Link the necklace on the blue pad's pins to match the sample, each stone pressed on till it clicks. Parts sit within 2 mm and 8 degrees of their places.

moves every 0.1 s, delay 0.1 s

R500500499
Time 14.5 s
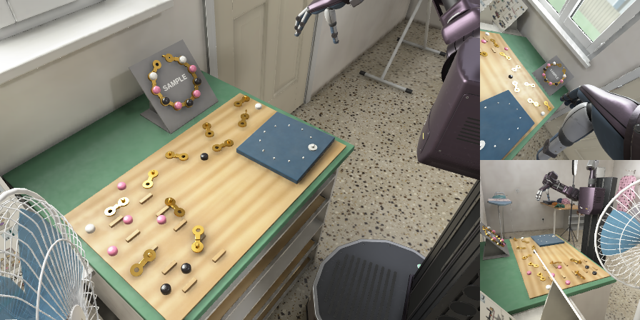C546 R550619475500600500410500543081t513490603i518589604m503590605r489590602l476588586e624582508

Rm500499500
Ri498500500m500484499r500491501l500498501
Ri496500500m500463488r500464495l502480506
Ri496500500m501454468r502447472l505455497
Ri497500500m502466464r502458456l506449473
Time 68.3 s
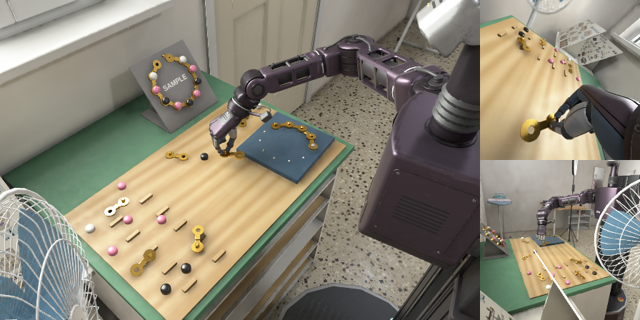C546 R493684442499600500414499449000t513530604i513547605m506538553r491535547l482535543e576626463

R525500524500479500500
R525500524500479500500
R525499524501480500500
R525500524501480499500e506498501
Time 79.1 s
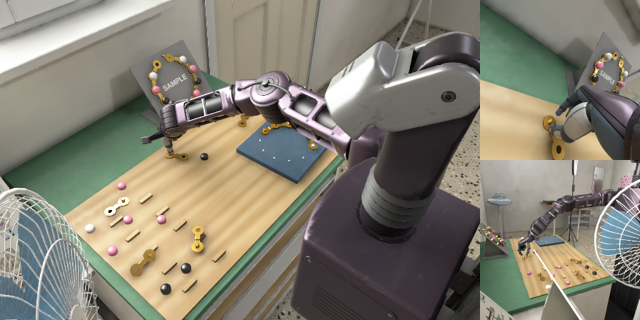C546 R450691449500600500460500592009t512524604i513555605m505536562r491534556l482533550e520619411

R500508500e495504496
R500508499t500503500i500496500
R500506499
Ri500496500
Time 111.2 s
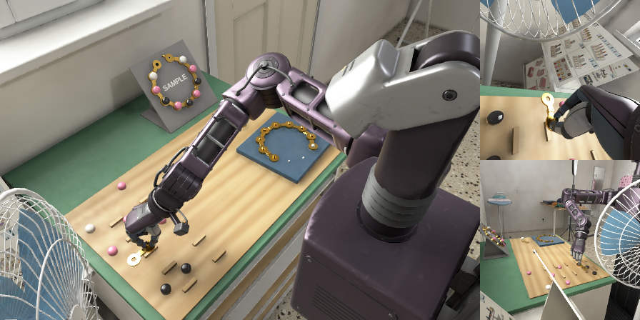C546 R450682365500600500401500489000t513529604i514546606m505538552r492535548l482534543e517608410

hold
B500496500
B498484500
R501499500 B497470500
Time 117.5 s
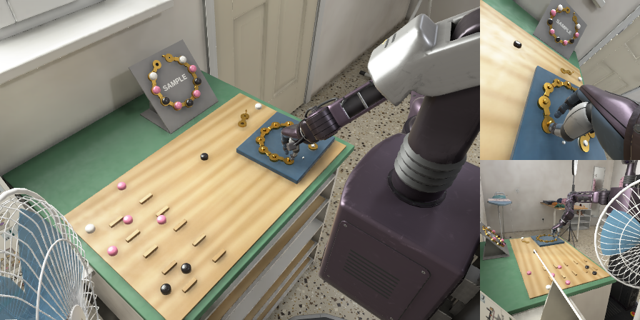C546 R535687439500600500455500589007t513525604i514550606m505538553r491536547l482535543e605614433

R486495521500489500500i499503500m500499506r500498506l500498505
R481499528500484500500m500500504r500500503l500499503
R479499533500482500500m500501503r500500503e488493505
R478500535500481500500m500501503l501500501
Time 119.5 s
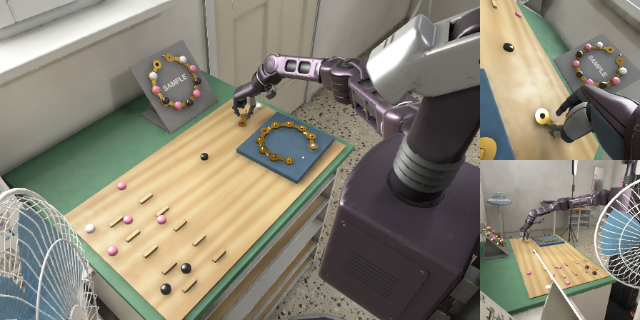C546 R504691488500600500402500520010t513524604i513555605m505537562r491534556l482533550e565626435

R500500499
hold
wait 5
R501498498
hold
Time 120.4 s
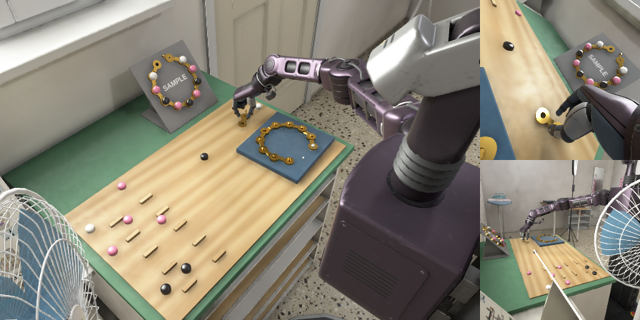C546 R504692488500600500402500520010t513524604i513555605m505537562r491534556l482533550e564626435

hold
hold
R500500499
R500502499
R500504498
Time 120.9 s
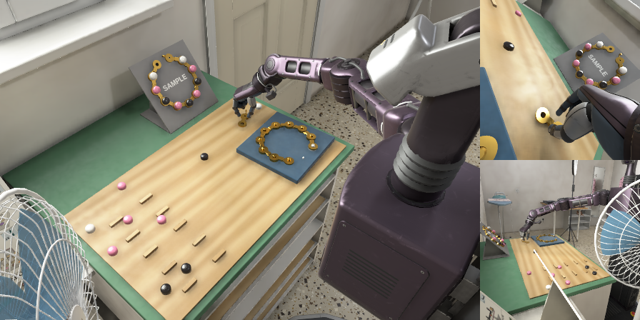C546 R504692488500600500402500520010t513524604i513555605m505537562r491534556l482533550e565626435

R500505498
R500505499
R500505499
R500504499
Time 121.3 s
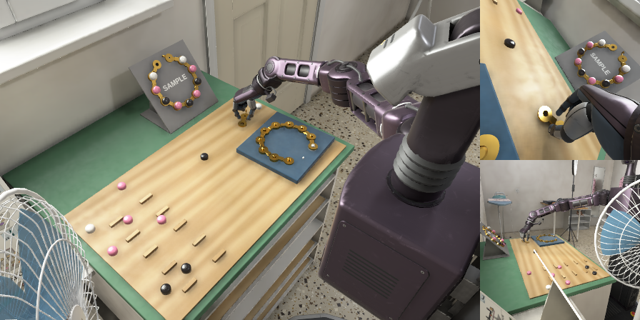C546 R504694488500600500402500520010t513524604i513555605m505537562r491534556l482533550e563628435

R500504499
R500504498
R500504498
R500499499
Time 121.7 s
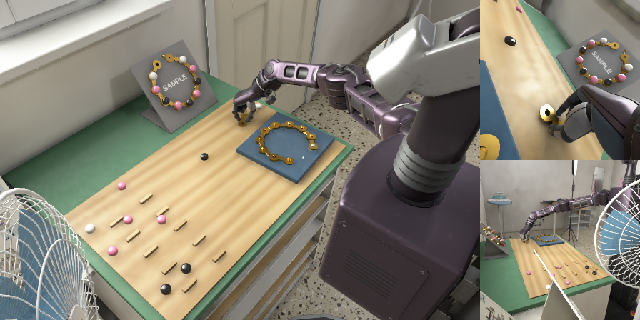C546 R504696488500600500402500520009t513524604i513555605m505537562r491534556l482533550e562629434

hold
hold
R501499498
hold
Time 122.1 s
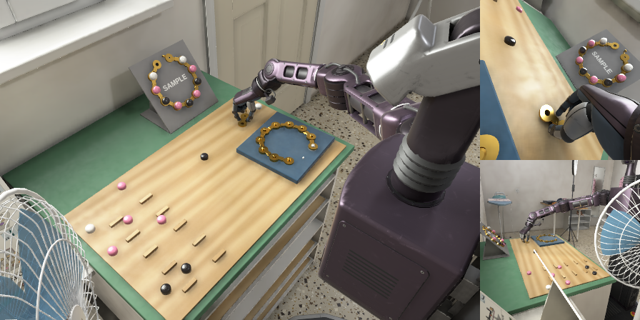C546 R504696488500600500402500520010t513524604i513555605m505537562r491534556l482533550e562629434

hold
R500499499t500504500i501495500
Ri501494500
Rt500504500i501494500
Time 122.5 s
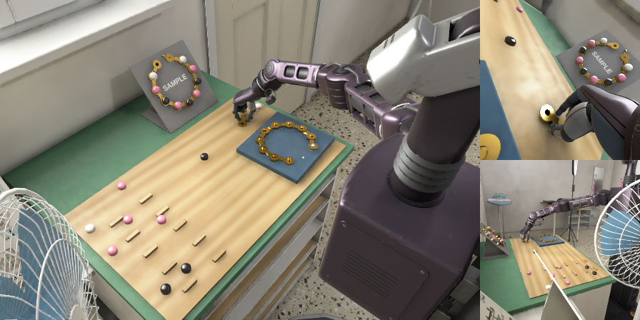C546 R504695488500600500402500520006t513526604i513552606m505537562r491534556l482533550e562629434

Rt500504500i501493499
Rt500504500i501493499
Rt500501500i500497499
Rt501506498i501493498m500500499r500500499l501500499
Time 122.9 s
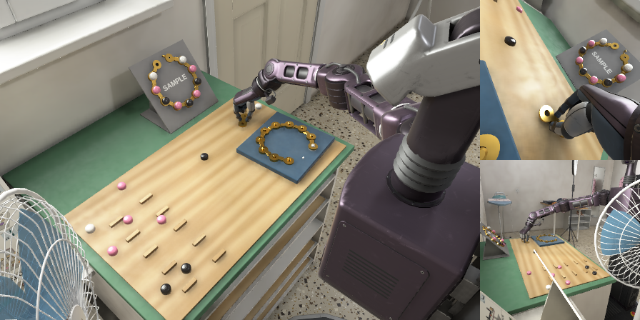C546 R504695488500600500402500520003t513528605i513549606m505537562r491534556l482533550e562629434

Rt501509496i501490496m500500497r500500497l501500498
Rt501509497
Rt501509497i502490496m500500497l501500498
Ri502490497m500500497r500500498l501500498
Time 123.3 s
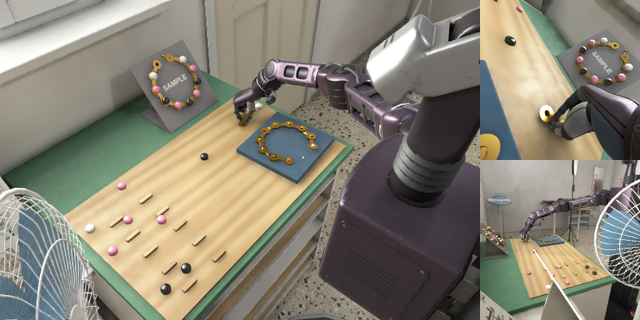C546 R504696488500600500402500520002t513528604i513548605m505537559r491534553l482533548e562629434

Rr500500498
Ri501491497m500500497r500500498l500500498
hold
R500496499m500500498r500500498l500500498
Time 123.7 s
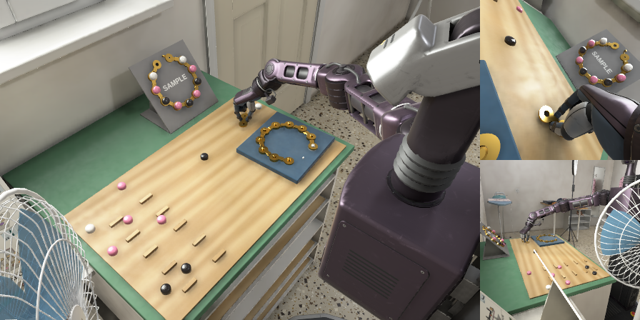C546 R504695488500600500402500520002t513528604i513548606m505537556r492533551l482533546e562629434

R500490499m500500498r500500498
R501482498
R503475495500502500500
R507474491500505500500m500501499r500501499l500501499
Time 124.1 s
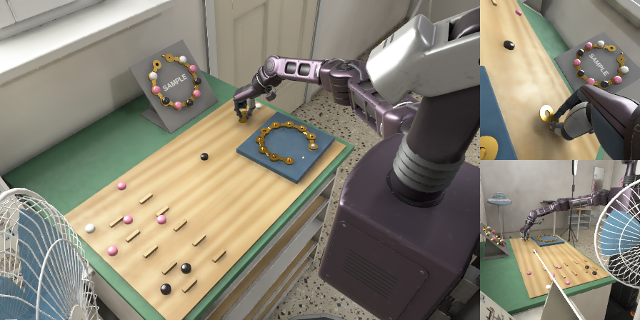C546 R504690488500600500402500521002t513528604i513548605m506537554r492533549l482533544e567625436

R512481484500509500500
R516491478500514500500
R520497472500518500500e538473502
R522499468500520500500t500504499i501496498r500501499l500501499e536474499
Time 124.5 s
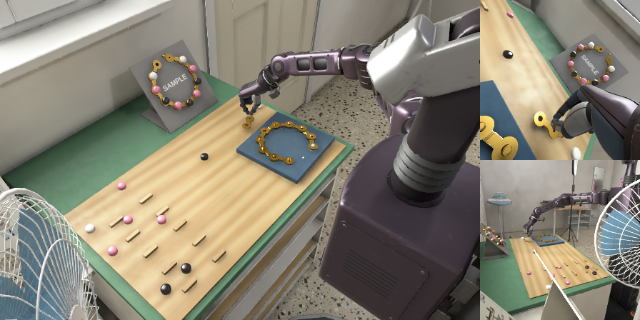C546 R510685481501600501407500537000t513533603i514543604m506538553r492534548l482534543e582615438

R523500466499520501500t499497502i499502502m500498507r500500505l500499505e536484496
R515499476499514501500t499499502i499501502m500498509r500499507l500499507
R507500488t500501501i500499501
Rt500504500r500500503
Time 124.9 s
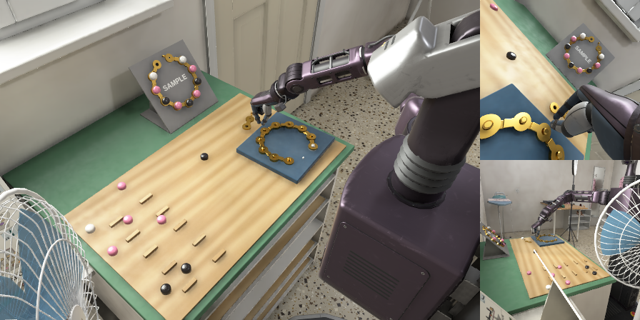C546 R517685472500600500416500554000t512532604i514545606m506536560r492533554l482533549e591611437

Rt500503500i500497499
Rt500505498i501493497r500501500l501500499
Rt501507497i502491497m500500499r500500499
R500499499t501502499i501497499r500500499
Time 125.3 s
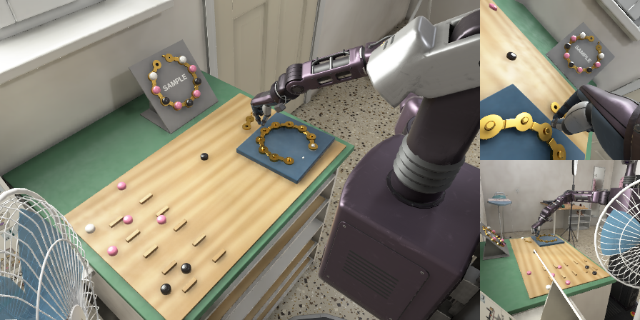C546 R517685472500600500416500554000t512533604i514542605m506536562r492534555l482533550e592611437

R500498499t500495500i499507500m500501500r499500500l500500501
R500497499t500491500i498512500m500500501r500500501
R500497499t500492500i498512500
R500497499
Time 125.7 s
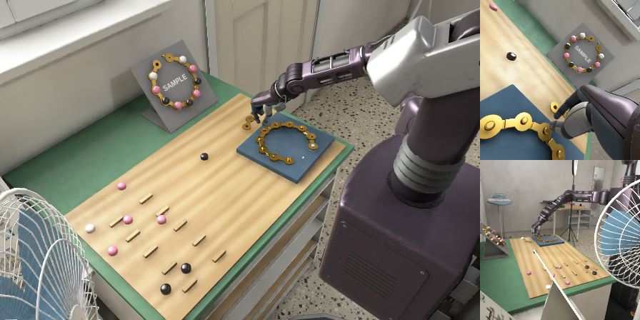C546 R517685472500600500416500554005t513526604i513552605m506536562r492534555l482533550e592611437

R499497499
R497498502500498500500
R494499506500494500500
R490501514500489500500
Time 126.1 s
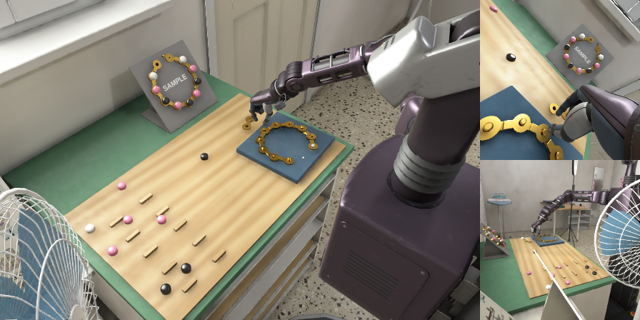C546 R516684472500600500415500553009t513524604i513554605m506536562r492534555l482533550e592611437

R485501520500486500500
R483503524501484500500
R483506522501484500500
R487509516500487501500
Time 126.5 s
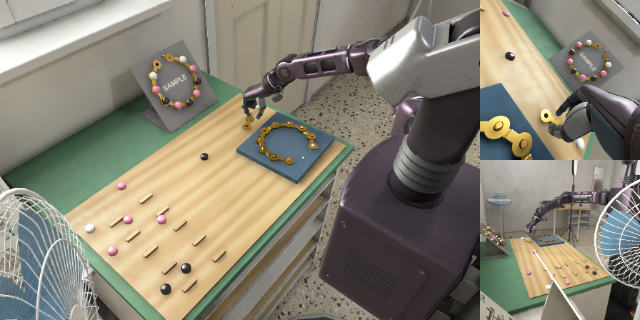C546 R511685480501600500407501536009t513524604i513554605m506536562r492534555l482533550e583614438

R492510509500491501500
R497510504
R499509500
R500506499501500500500
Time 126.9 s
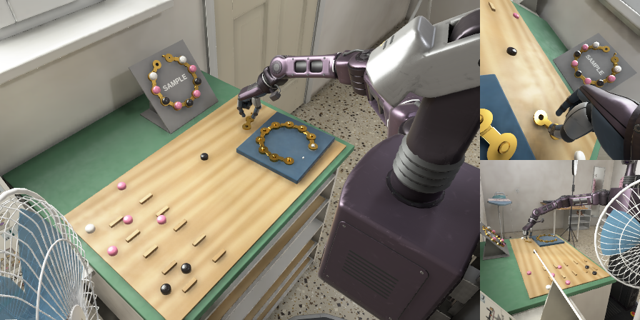C546 R508690484500600499403500526009t513524604i513555605m506536562r492534555l482533550e575622437

R500503499
R500501499
hold
hold
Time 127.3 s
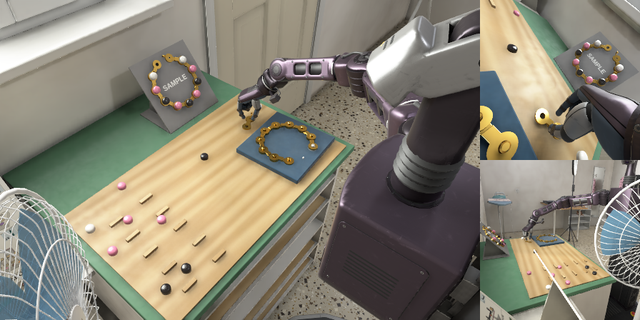C546 R508691484500600500403500526009t513524604i513555605m506536562r492534555l482533550e574623437

hold
R500500499
R500502499
R500505499
R500506499
R500506499
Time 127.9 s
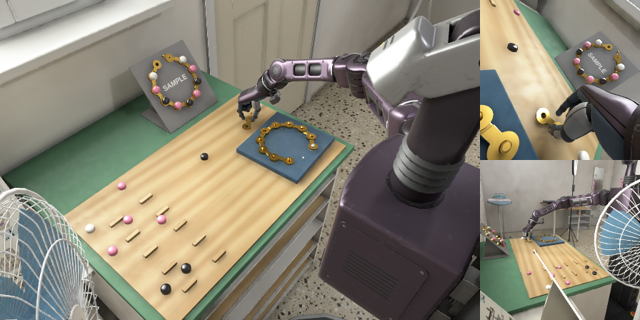C546 R507692484500600500403500526009t513524604i513555605m506536562r492534555l482533550e574624437

R500505499
R500504499
R501504499
R500504498
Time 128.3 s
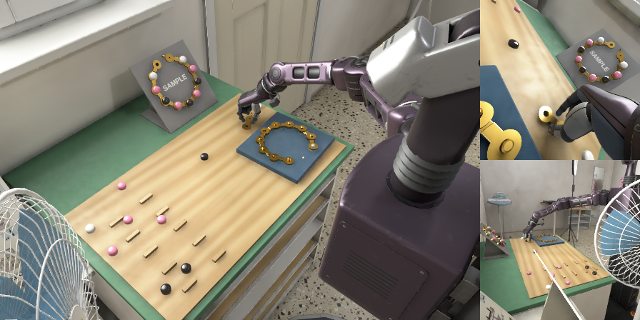C546 R507695485500600500403500526009t513524604i513555605m506536562r492534555l482533550e573625436

R500503498
hold
R500499499
hold
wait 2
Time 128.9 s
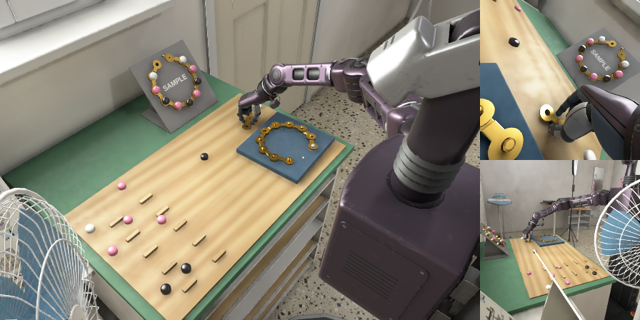C546 R508696485500600500403500526009t513524604i513554605m506536562r492534555l482533550e573626436

Ri500501500
hold
Rt500505500i500496500
R500499498
Ri501495500
Rt500504500i501494500
Rt500504500i501496500
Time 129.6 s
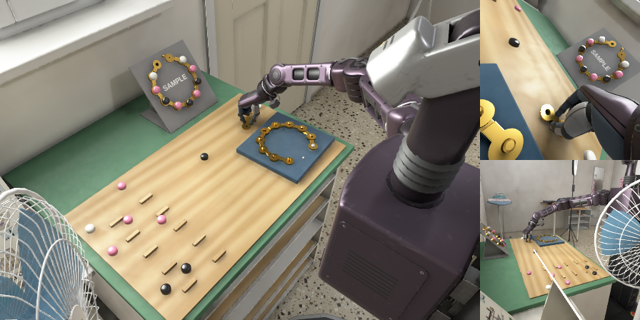C546 R507695484500600500403500526003t513528604i513551606m506536562r492534555l482533550e573626436

Rt500503499i500496498
Rt500507497i501491496m500500498r500500498l500500498
Rt501508497i502490496m500500497
Rt501509497r500500497l501500498
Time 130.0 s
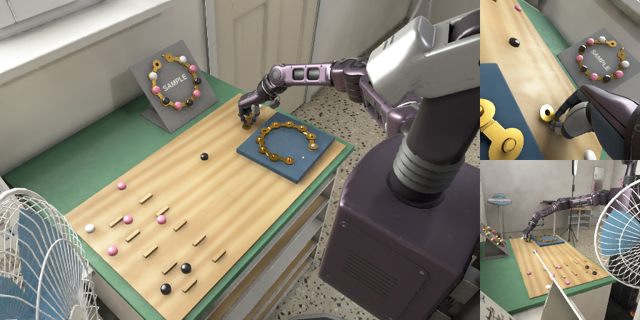C546 R508696484500600500403500526001t512529604i513549605m506536561r492534554l482533549e573626436

Rm500500497l501500498
Rr500500498
Rm500500497r500500498l500500498
hold
Rm500500497r500500498l500500498
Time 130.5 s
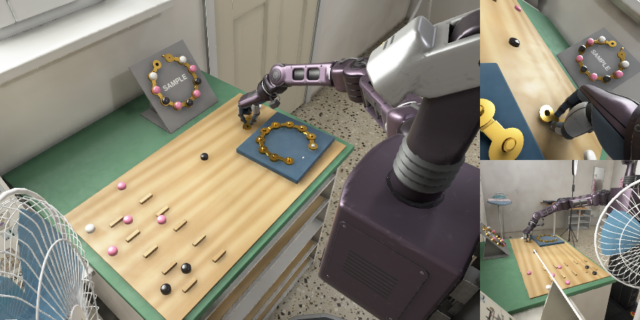C546 R508696484500600500403500526001t513529604i514549605m506536557r492534551l482533546e573626436

R500495499
R500488499t502509497m500500498r500500498l500500498
R501479497501501500500
R503473495501503500500
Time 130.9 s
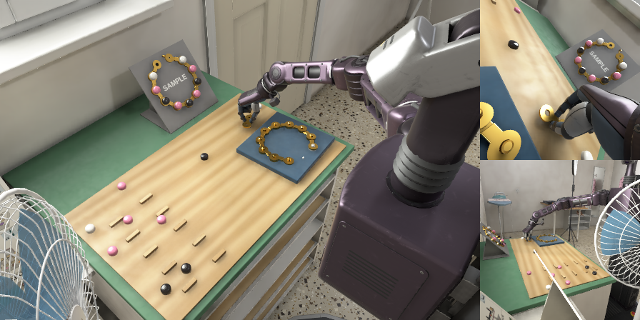C546 R508692484500600500403500526001t513529604i514549605m506536554r492533549l482533544e575623437

R507475490500507500500i500492498m500501499r499501499l500501499
R512484484500511499500
R516493477500515499500
R519498472500517500500
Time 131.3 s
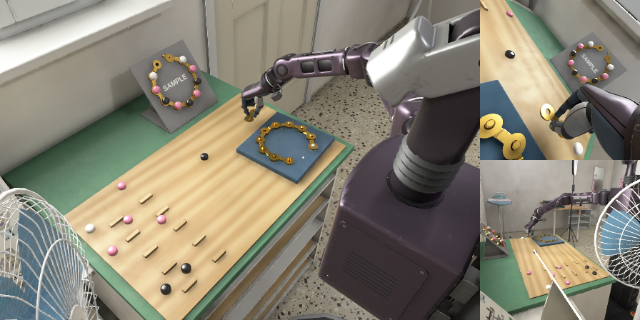C546 R511685480501600501407500536001t513530604i513550606m506537553r491534548l482534543e581617438

R521500469499519501500t501508498i502491497r500501499l500501500
R521500469499520501500e529491495
R520500470499520500500
R520499471500520500500
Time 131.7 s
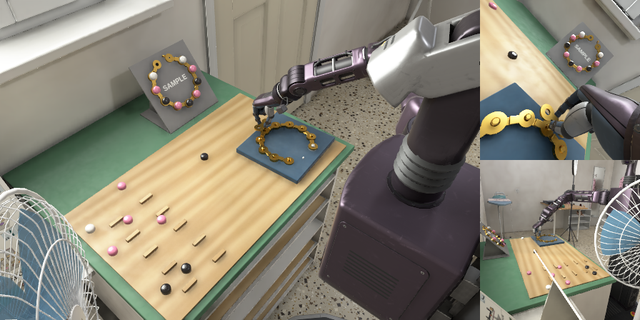C546 R519685469500600500419500558002t513529604i514550606m506537553r491535547l482535543e593611436

R520499471500521500500
R520499471500521500500
R520500470500520500500
R520500470500520500500
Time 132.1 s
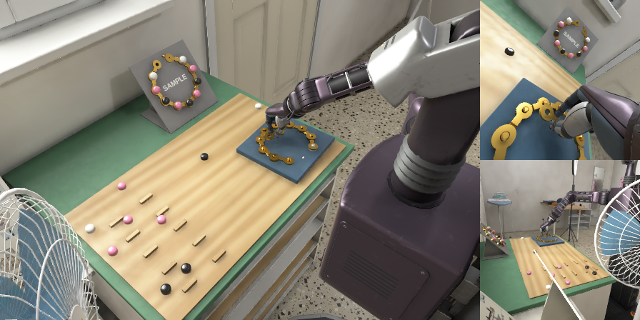C546 R528685456500600500440500580002t513529604i514549606m506537553r491535547l482535543e604613433

R521500470500520500500
R520500471500520500500
R519501473500519500500
R517502475500517499500
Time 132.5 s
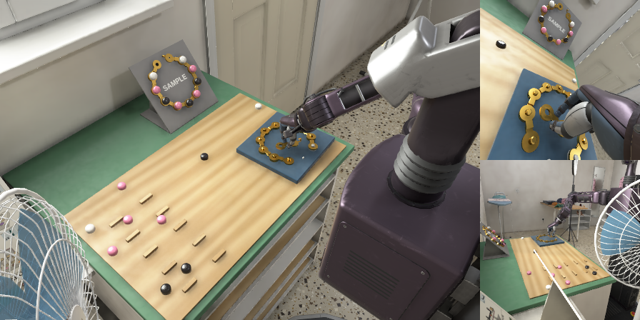C546 R535685447499600501461499592002t513529604i514549606m506537553r491535547l482535543e607614432

R513502481500513499500
R508502487500508499500
R504503492499504500500
hold
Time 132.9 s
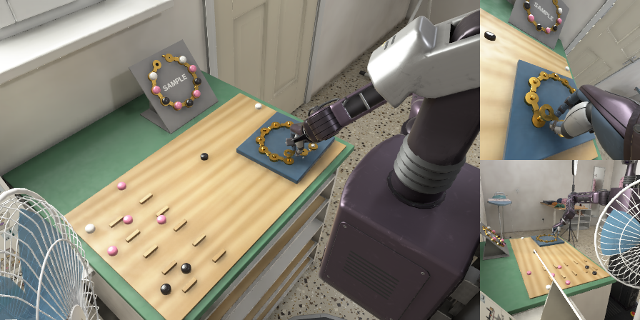C546 R540686440500600501476499597002t513529604i514549606m506537553r491535547l482535543e607615432

R500502499
R499501500500500499500
hold
hold
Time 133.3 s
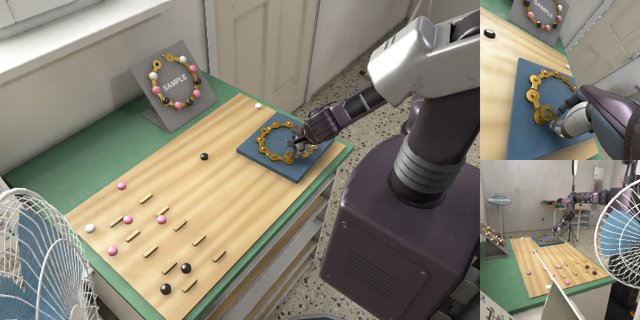C546 R540687440500600500477500597002t513529604i514549606m506537553r491535547l482535543e606616432

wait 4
R499500500
hold
hold
hold
R500500499500499500500
R501501499501497500500
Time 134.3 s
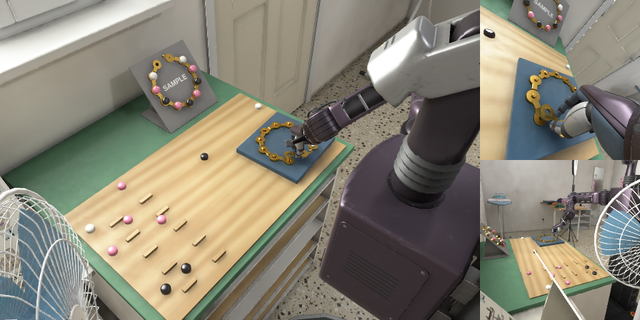C546 R540687440500600500477500597002t513529604i514549606m506537553r491535547l482535543e606616432

R501503499501496500500
R501504499501497500500e500498500
R500505499
R499505499
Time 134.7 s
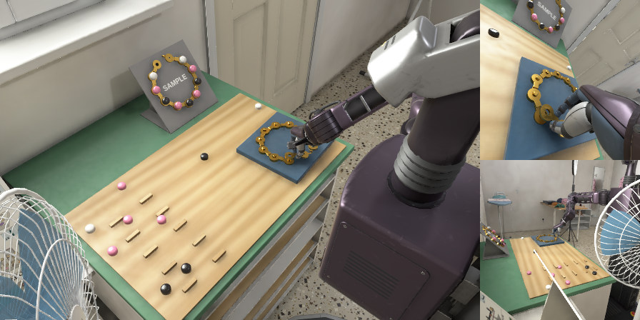C546 R541688440500600501473499596002t513529604i514549606m506537553r491535547l482535543e607616432

R499505499
R499504500
R500504500
R500505499
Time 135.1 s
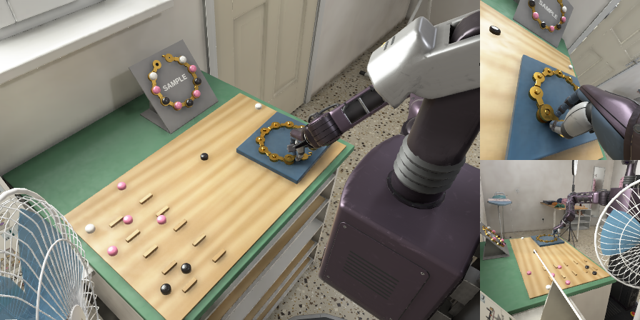C546 R540690440500600502473499596002t513529604i514549606m506537553r491535547l482535543e606616432

R500505499
hold
hold
R499500499t502508498r500501500
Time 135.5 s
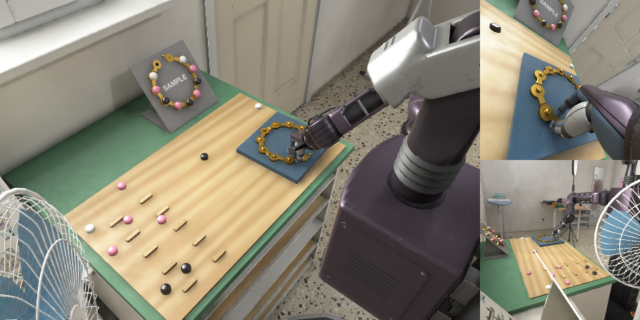C546 R541692440500600502472499596002t513529604i514549606m506537553r491535547l482535543e605616433

R499498499t501503499i500497499
R499493499t500499500i500501500r500499500
R499488499t500497500i500503500r500499500
R497483496500498500500t500496500i500504500
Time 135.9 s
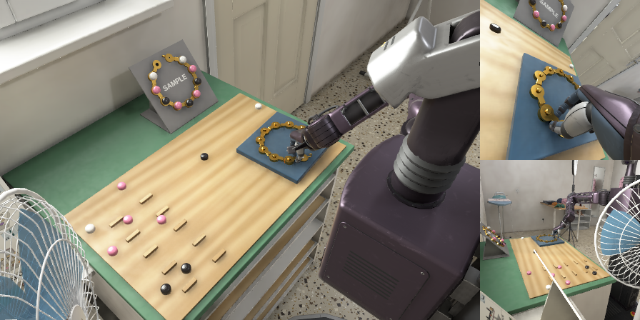C546 R540691440500600501473499596003t514528604i514550606m506537553r492535547l482535543e605616432

R493482491500496500500t500500499i500500499
R485487482500493500500t500492500i500508500m500499503r500500502l500499502
R477494473500489499500t499491500i499509500m500500505r500499503l500499503
R470498465500486499500m500500505r500501504l501498504
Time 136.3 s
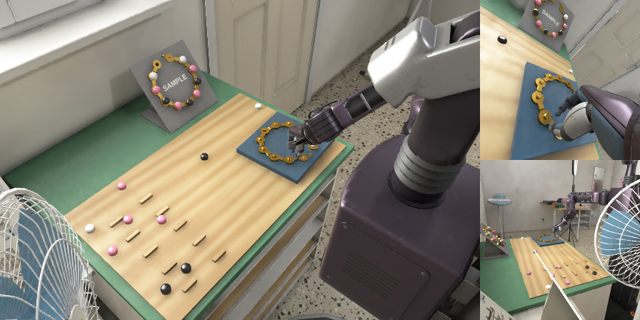C546 R538685437500600501468499595008t513525604i514554605m506537554r492535548l482535544e605615433

R465500459500483500500m499500505r500499505l500500503e457501512
R462500455499482500500m499500504l501499504e447496512
R462499455500481500500m500500503r500499503e438489509
R462499455500481500500e435486505
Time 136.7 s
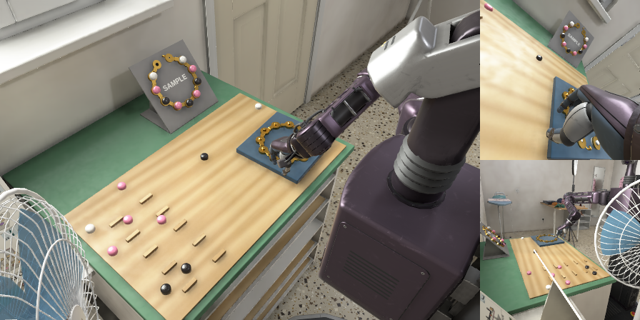C546 R525684422500600501448499586020t513517604i513562605m505537560r492534554l482534548e589615437

R463500455500481500500m500500501e435489499
R463500455499482500500e440495494
R463500455499482500500
R463499455499481500500
